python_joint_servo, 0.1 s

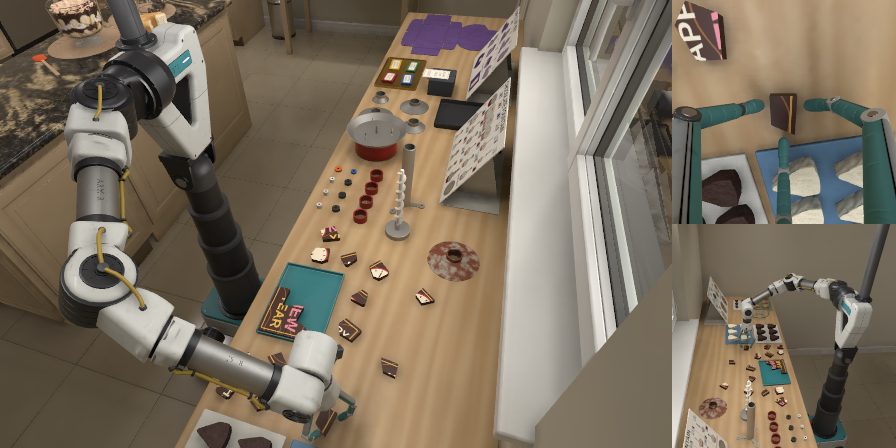R joints 72 61 -104 66 -86 59 -134, 528 -464 28, 0 0 -100, 76 -65 0, 56, tips 0 -34 199, 30 17 199, -30 17 199. Torso joints 469. Base. Camera 703 -763 1002, -25 65 -72, 95 31 -5
arm.servo_j([1.258, 1.056, -1.819, 1.150, -1.503, 1.025, -2.342])
arm.gripper.move(0.056)
arm.move_thumb(0.000, -0.034, 0.199)
arm.move_index(0.030, 0.017, 0.199)
arm.move_middle(-0.030, 0.017, 0.199)
torso.move(0.469)
base.move(0.000, 0.000, 0.000)

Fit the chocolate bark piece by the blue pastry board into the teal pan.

arm.servo_j([1.239, 1.045, -1.818, 1.131, -1.498, 1.008, -2.350])
arm.gripper.move(0.048)
arm.move_thumb(0.000, -0.030, 0.199)
arm.move_index(0.026, 0.015, 0.199)
arm.move_middle(-0.026, 0.015, 0.199)
